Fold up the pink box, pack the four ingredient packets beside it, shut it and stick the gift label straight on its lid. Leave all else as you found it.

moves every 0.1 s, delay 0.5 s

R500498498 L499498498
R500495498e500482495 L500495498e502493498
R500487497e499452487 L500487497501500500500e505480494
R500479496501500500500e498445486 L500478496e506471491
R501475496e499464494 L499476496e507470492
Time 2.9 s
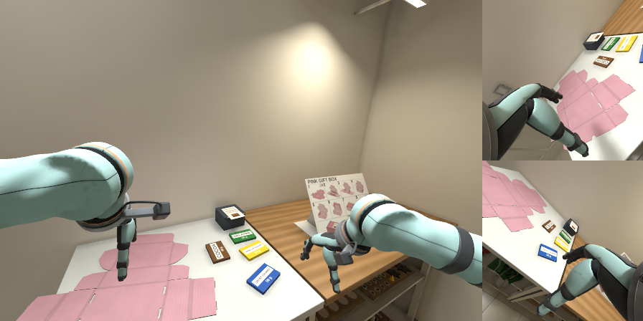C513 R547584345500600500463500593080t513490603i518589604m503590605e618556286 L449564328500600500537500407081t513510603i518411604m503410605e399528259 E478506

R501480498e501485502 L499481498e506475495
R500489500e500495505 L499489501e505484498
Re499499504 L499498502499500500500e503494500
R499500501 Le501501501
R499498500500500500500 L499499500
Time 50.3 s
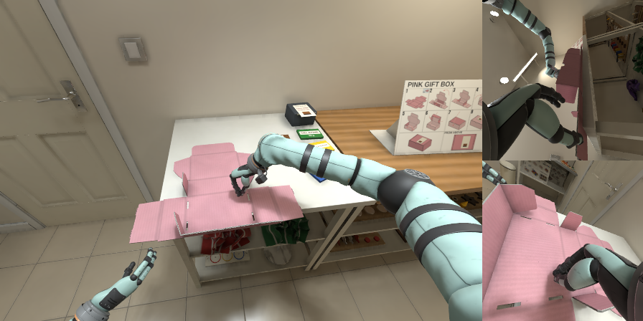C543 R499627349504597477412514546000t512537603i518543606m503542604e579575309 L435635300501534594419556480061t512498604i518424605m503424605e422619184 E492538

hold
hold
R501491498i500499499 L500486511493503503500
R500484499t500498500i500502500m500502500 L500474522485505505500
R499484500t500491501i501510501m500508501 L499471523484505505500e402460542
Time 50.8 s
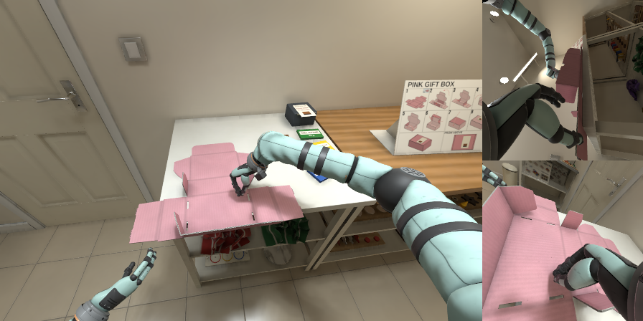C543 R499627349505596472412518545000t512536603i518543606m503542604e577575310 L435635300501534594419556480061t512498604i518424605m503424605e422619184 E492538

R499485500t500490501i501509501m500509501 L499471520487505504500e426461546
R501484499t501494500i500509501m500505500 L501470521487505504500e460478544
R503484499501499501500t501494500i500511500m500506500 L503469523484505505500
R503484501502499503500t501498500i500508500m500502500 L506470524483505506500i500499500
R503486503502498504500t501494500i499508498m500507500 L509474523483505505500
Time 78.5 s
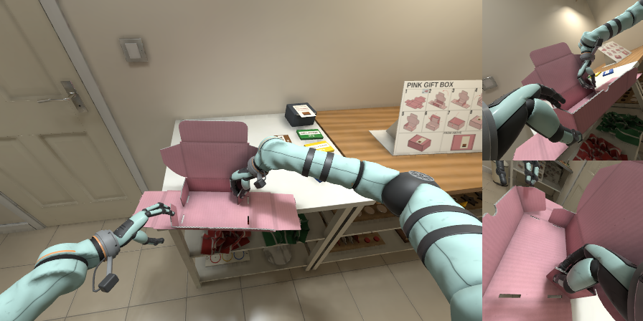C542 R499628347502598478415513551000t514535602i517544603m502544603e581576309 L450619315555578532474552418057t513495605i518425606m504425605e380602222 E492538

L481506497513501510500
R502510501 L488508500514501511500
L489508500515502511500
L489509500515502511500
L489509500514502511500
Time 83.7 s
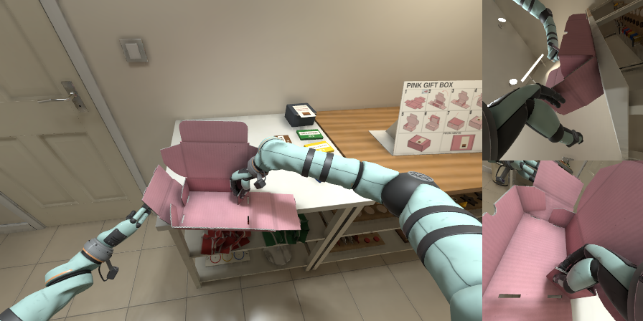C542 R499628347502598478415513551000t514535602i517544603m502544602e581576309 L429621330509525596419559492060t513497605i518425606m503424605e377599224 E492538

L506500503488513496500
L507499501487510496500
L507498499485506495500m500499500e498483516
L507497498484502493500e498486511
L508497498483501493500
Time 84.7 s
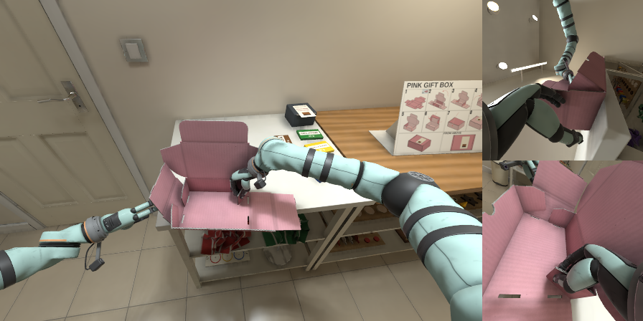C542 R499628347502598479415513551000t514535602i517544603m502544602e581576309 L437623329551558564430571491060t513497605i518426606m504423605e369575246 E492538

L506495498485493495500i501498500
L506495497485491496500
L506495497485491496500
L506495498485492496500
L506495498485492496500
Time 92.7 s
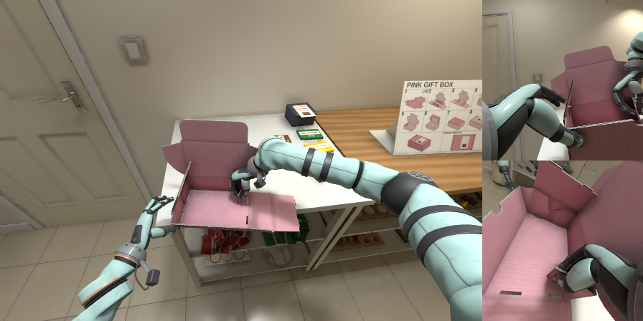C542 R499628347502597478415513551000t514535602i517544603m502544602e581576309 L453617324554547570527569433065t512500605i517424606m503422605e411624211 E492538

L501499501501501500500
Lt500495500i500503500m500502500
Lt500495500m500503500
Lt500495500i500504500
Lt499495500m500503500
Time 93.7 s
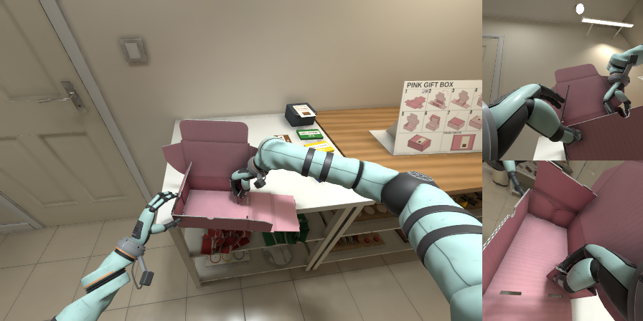C542 R499628347502597478415513551000t514535602i517544603m502544602e581576309 L455615326564537567512582444055t514493605i517424606m503427605e402620217 E492538

Lt500495500i500505500m500503500
Lt500495499m500503499
hold
Li500504500m500502500
L501500501t500499500
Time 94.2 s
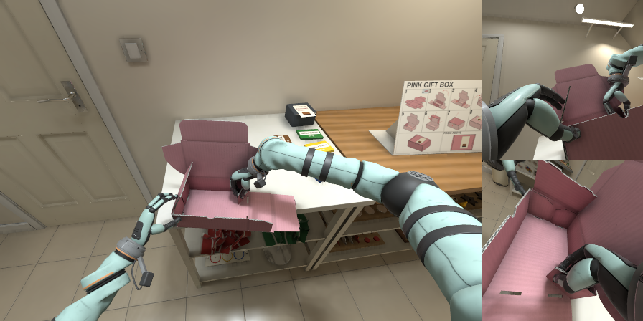C542 R499628347502597478415513551000t514535602i517544603m502544602e581576309 L455615326564537567512582444048t513489605i517426606m503431605e402620217 E492538

L502499502500503503500i500501500
L503499503499509507500t500501500i500499500m500499500
L504499504498514510500t500501500i500498500m500498499
L503499505497515511500t500502500i500497500m500497499
L504498505497514511500t499500500i501500500m500500499
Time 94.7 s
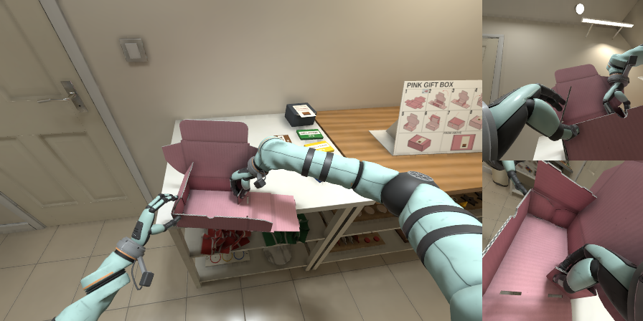C542 R499628347502597478415513551000t514535602i517544603m502544602e581576309 L455615326564537567512582444042t514486604i517429606m503434605e402620217 E492538

L504498505497514511500t499501500i500499500m500499500
L505500504495513512500t499503500i500498500m500498501
L505501503493511514500i500497500m500497501
L506501503492510514500t499502500i500499500m500498501
L506502503491509514500t499500500i500502500
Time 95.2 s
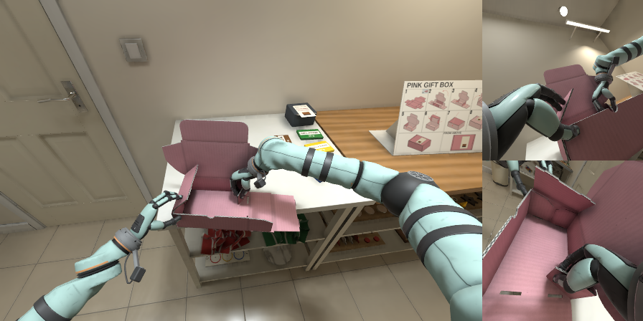C542 R499628347502597478415513551000t514535602i517544603m502544602e581576309 L457615326570549553488580442045t514488604i517427606m503433604e384606231 E492538

L506503503490508514500i501503500
L505503503488507514500i501503500
L504503502487506514500i501503500m500500501
L504503502486506513500t499500500i500504500
L504504502486505512500i500504500
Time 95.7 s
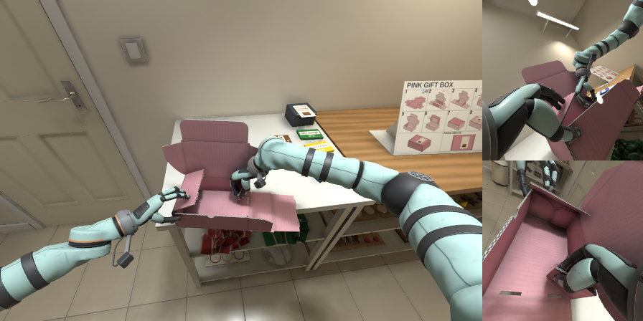C542 R499628347502597478415513551000t514535602i517544603m502544602e581576309 L459616327565569532458568439050t514490604i517425606m503430605e373582250 E492538

L503504502486505512500t500488499i499506500m500505500
L503504502485504512500t502473494i499515497m500510498
L502504503484502512500t503461486i499523494m500516496
L501504503483501511500t502471490i500516496m500513497
L501504503483501510500t500484495m500512499
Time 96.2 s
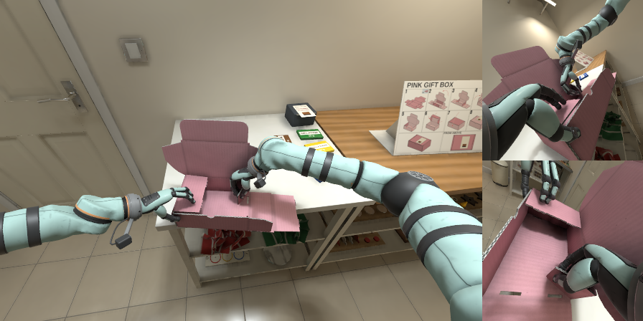C542 R499628347502597478415514551000t514535602i517544603m502544602e581576309 L460619328549587508438541433048t513490604i518430606m503429605e377553269 E492538

L501503503488502509500t499495499i500501500m500506500
L500502501494503505500t497507503i500494502m500499501
L499503500498503502500t496517504i500489503m500495501
L498503499500504501500t496527504i501481503m500488502
L498502499501505501500t498516503i501492502m500496502
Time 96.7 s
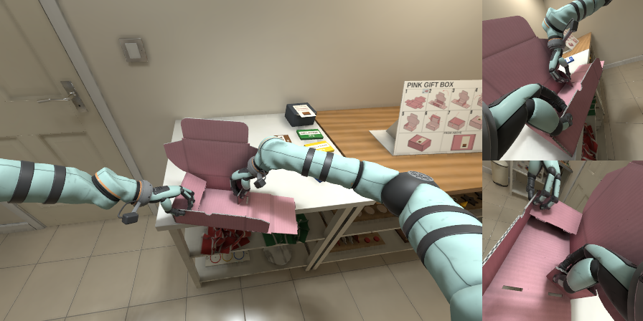C542 R499628347502597477415514551000t514535602i517544603m502544602e581576309 L459621328531593481430509429007t516464599i517449602m503439603e395531285 E492538

L499501499501505501500t499513501i500492500m500492501
L499500499503506502500t500502500i500500499m499499501
L498501499506509504500t500506500i500494500m499493501
L497501500508511505500t500503500i500498500m499497500
L496501501509512506500t500508500i500493500m499491500
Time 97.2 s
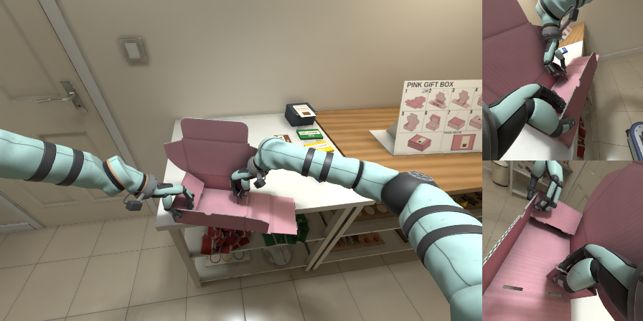C542 R499628347502597477415514551000t514535602i517544603m502544602e581576309 L458622328524593472426499433035t513482604i517435605m504435605e400528287 E492538

L497501502509512505500t500503500i500497500m499496500
L499501503509513504500t500505500i500495500m499494500e499504501
L500501504509515504500t500501500i500499500m499499499
L500501504510515503500t500501500m500500499
L501502504509514502500t500495500i500503500m500501500
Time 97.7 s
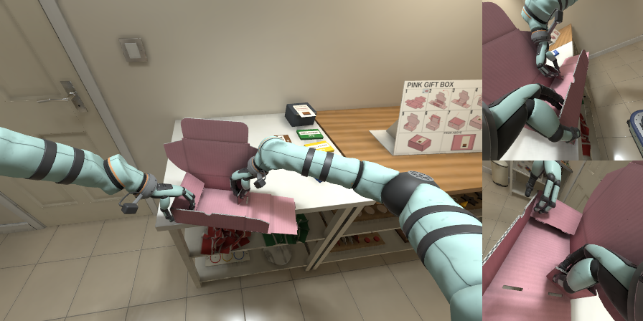C542 R499628347502597477415514551000t514535602i517544603m502544602e581576309 L456623328514597479416500446050t513491605i518430605m504428606e401527287 E492538

L501501504506514502500t500492500i500504500m501502500
L501502503503513501500i500504500
L502502504502512500500t500493500i500504500m500503500
L502503504500511500500t500492499i500505500m500504500
L501504503498509500500t500490499i500505500m500504500
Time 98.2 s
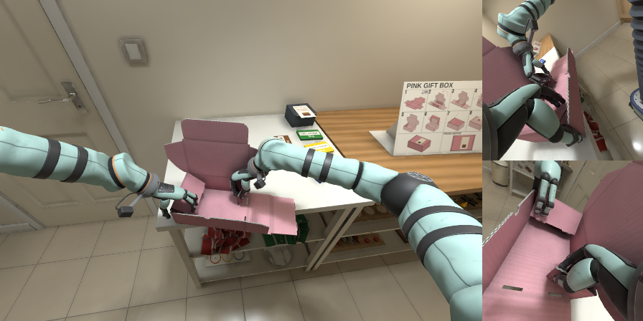C542 R499628347502597477415514551000t514535602i517544603m502544602e581576309 L456624330504600496405502470058t512495605i518426605m503423605e400530288 E492538

L501505502496506500500t500489499i500506500m500504500
L502506502495504500500t500487499i500506500m500504500
L501507502496503501500t500486498i500507499m500504499
L500509502498503503500t501483498i500506499m500504500
L500510501500504503500t501482497i500506499m500504499
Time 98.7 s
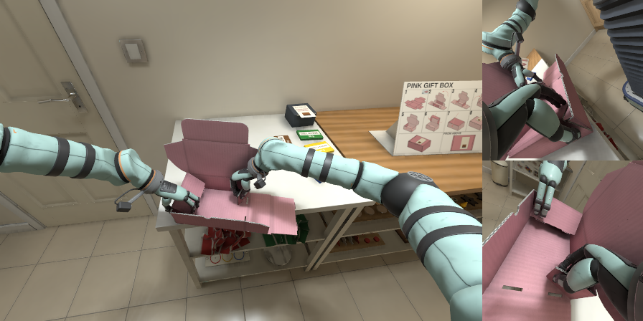C542 R499628347502597477415514551000t514535602i517544603m502544602e581576309 L456626332502600499400502493049t513491604i518431605m503426605e402533290 E492538

L500508501500503501500t501482497i500506499m500505500
L501505501499502499500t501482496i499507499m500505499
L501503501500502498500t501481496i499507499m500505500
L501502500500501497500t501480496i500507499
L501501500500500496500t501480495i500506499m500503500
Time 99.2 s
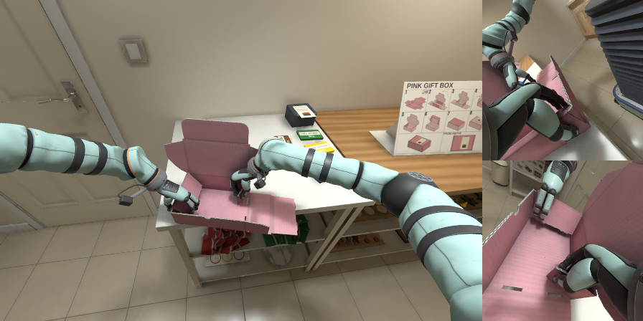C542 R499628347502597477415514551000t514535602i517544603m502544602e581576309 L455629333499600493400499501038t513486604i518438605m503432605e406537293 E492538

L502500500499500497500t501480495i500506499
L502500500499500497500t500480494i500506498
L502500500500500497500i500507498m500502499
L502499500500500496500t500480493
L503499500499499496500t501477492i499511497m500505499
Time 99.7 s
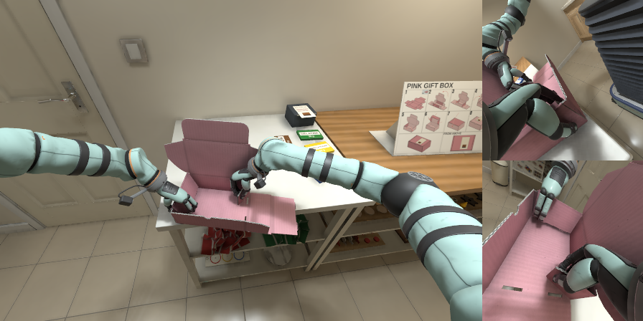C542 R499628347502597477415514551000t514535602i517544603m502544602e581576309 L454631333502600493400502505027t514480604i518444604m504438604e405540293 E492538

L503499500499499497500t501476492i499511497m500505499
L503498500500500497500t501476491i499511496
L503497500500500495500t501475491i500511497m500503500
L503497500499499495500t501475490i500511496m500502500
L503497500500499495500t502472488i500514495m500504499
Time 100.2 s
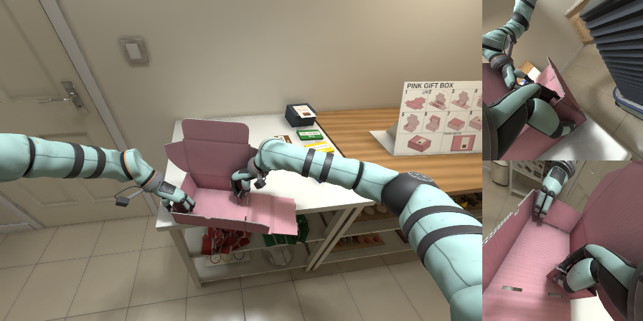C542 R499628347502597478415514551000t514535602i517544603m502544602e582576309 L453631333507599493400508505021t514477603i518446604m504441603e403542292 E492538

L503496501500500495500t502471487i499515494m500506498
L503495501499500495500t502471487i499516494
L504495501499499496500t501470486
L504496501i499516493
Lt502469484m500505498
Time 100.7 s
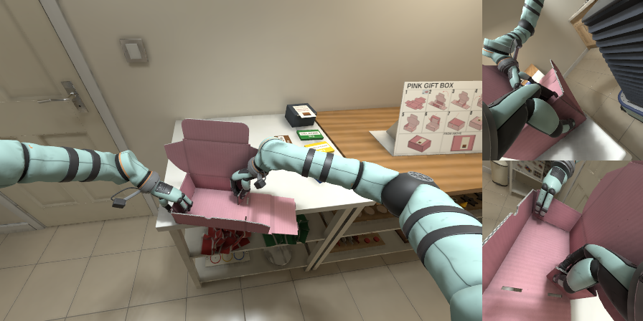C542 R500628347502597477415514551000t514535602i517544603m502544602e582576308 L453630333514599493401514504015t514474603i518448604m504446603e400544290 E492538

Lt502469484i500517492
Lt503468483i501518492m500506498
L505497502500500500500t503467483
L505497503500501501500t501469484i497516493
L505497504500502503500t500473487i499513494m501503498
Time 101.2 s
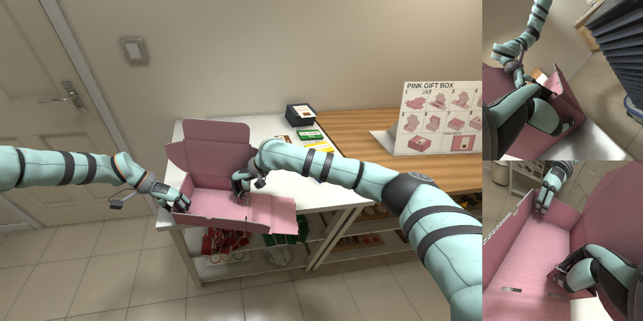C542 R500628347502597478415514551000t514534602i517543602m502544602e582576308 L453630333519598492402520504011t513473603i516450604m503448603e399546289 E492538

L506497504501502503500t500476490i500511496m501502499
L506497504501501503500t500488496i501506498m500501500
L506497504500501503500t500499500i499500500m499500500
L506497504500502503500t500500499i499499500m499499500
L505498504500502504500t499499499i500498500m500498500
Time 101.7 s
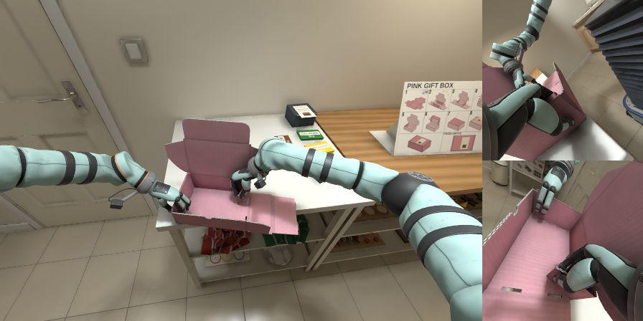C542 R500628347502597478415514551000t514534602i517543602m502544602e582576308 L453630333518598492402518505010t513472603i516450604m503449603e400546290 E492538

L503500504500501504500t499496499i500500499m500499500
L503501503501501504500t499495499i500499500m500499500
L503503501501501505500t499498499i500496500m500496500
L503503500500500504500
L502503500500500503500t498497498i500496500
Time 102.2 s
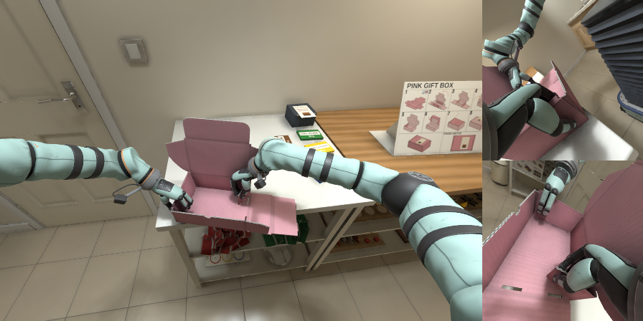C542 R499628347502597478415514551000t514534603i517543602m502543602e581576308 L453630335511599492401512509018t515479605i517449604m503448603e404544292 E492538

hold
Lt499495498i499499500
Lt498500501i500497501m500498502
Lt499498501i501500501
Lt500486497i501508498m500502500
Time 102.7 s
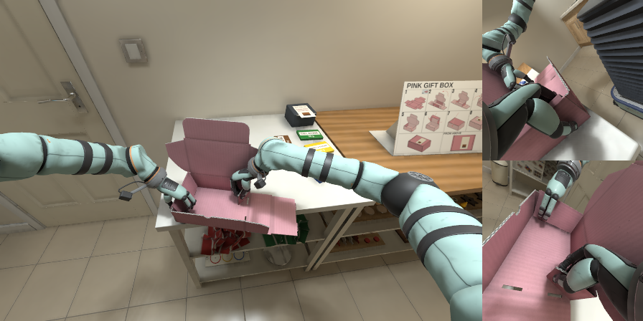C542 R499628347502597477415514551000t514534603i517543602m502543602e581576308 L454631336503600493401504511024t514481604i517444604m503443603e407543294 E492538

Lt502474492i500517495m501508498
Lt503468487i499520493m501509497
Li499514495
L502498500t503469486i500514494m500506498
Lt503471487i500513495
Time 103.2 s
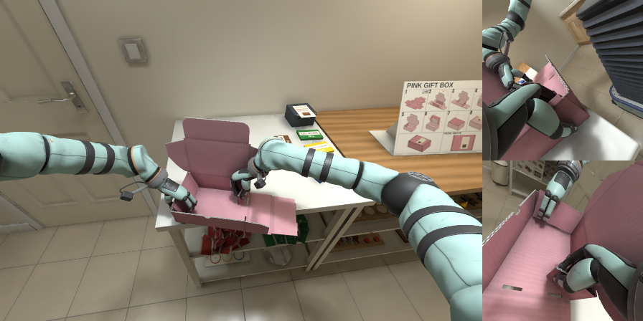C542 R499628347502597477415514551000t514534603i517543602m502543602e581576308 L454631336503600493401503511027t513481604i518442605m503441605e407543294 E492538

Lm500505499
L503497500i499513495
R501509498
L503498500
hold
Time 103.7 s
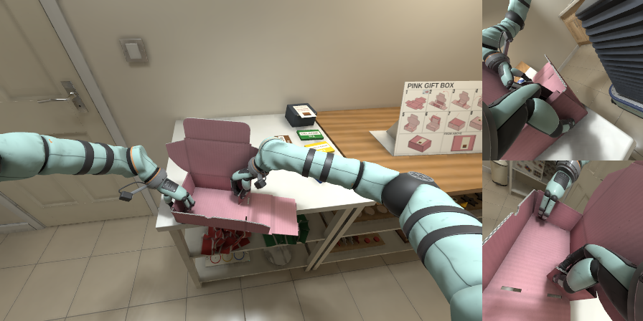C542 R500628347502597478415514551000t514534603i517543602m502543602e582576308 L453632336502600493401503511011t514473603i518451603m504449602e407543294 E492538

hold
L503498500
L502496500
L501494500500500498500
L501492501
L500490501499499497500i500514494m500505497
L500491501
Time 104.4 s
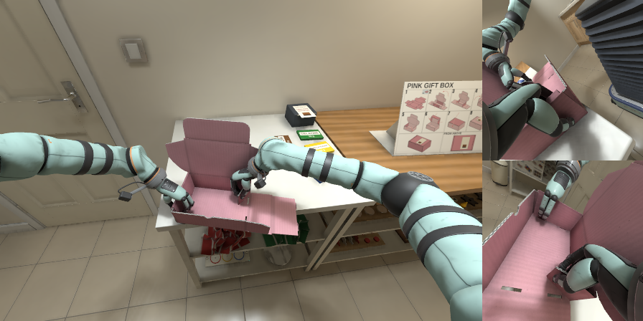C542 R500628347502597477415514551000t514534603i517543602m502543602e581576308 L453632336502600493401503511010t514473603i517451604m504450603e407543293 E492538

Lt503473487i500518492m500510496
hold
hold
hold
Lt502471486
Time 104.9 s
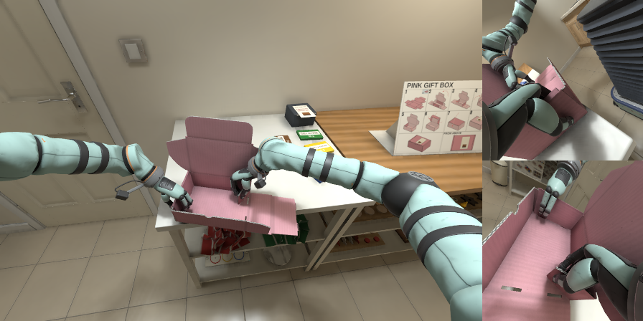C542 R499628347502597477415514551000t514534603i517543602m502543602e581576308 L452630336506600492401506511009t514470603i518450604m504448603e405543293 E492538

Rt503528485i499486494m502495499 L500497500496500500500t501476489i492513494m500506497
Rt502523489i500490496m502497499 L499498501489500499500t501479492i492511496m500505498
Rt501519491i499492497m501498500 L499499502485500499500t501482493i493510496m500504498
Rt501518493i499494498m500499500 L500500503483500499500t502484494i497509497
R500506498t501516493i498495498m500500501 L500502503483500499500t502485495i498508497
R500502499t501514494i500495498 L501502503483500500500t502486495i499507498m501504498
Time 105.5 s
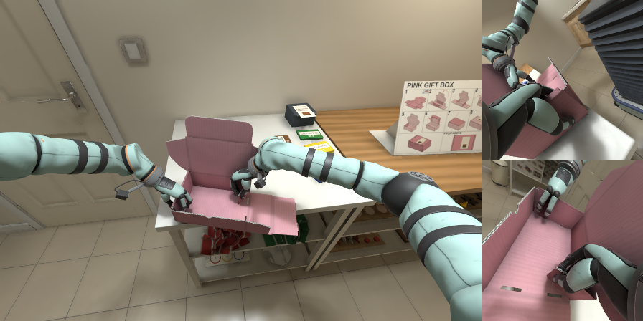C542 R499628347502597477415514551000t514534603i517543602m502543602e581576308 L453629336506599492401507510007t515471603i525452604m504451603e405543293 E492538

R500498499t501513495i499495498 L501503501486500500500i499506498
R500496499t500512496i500495498m500499499 L501505499491500501500t503486495i500505498m500503499
R500495498t500511496 L501505498495500501500
Ri500495498 L501503497t503486495i500504498
Rt501510496 L501504496t501493498i500502499m500501499
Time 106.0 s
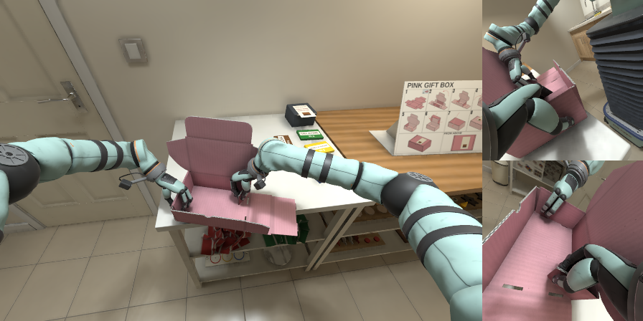C543 R499629346503597477415514551000t514533603i517544603m504544603e581576308 L452630337508593463401511507009t513472604i517451605m503450603e417556297 E492538

L501503497499500501500t500499500i500500501m501500500
L501505497t499500500i500499501m501499500
L500508496499500501500t499499500
Ri500496498 L499510495499500502500
L499511495
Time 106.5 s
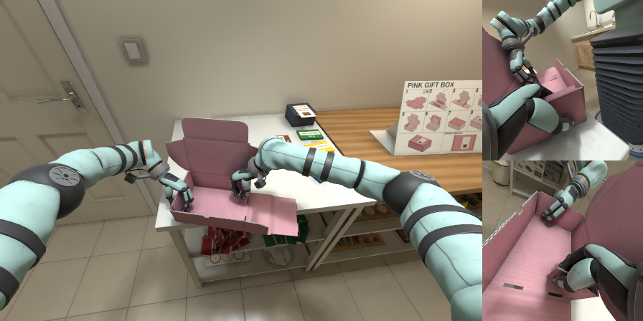C542 R500628346503597477415515551000t513533603i518545604m504545603e581575308 L452631337507588453401511506010t514473604i517452604m504450603e423563298 E492538

L499511495t499496499i500500499
L498511495t499495499
Lt499494499m499501500
Lt499493498
Lt499493498
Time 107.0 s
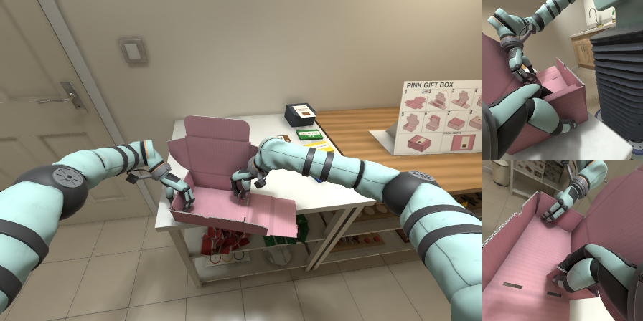C542 R499628347503597477415514551000t513533603i518545603m504545603e581576309 L452632338505589455401509507015t514477605i517450605m505449603e423563299 E492538

Lt499492497
Rt502509497i499495498
Rt504519492i499489495m500494497 L498507494495501500500t499492498m500499501
Rt505530483i499481490m501490495 L498503497497502500500t500485496i500505498m500501500
Rt506533480i499479489m501489494 L497500499499503500500t501477492i500511496m500504499
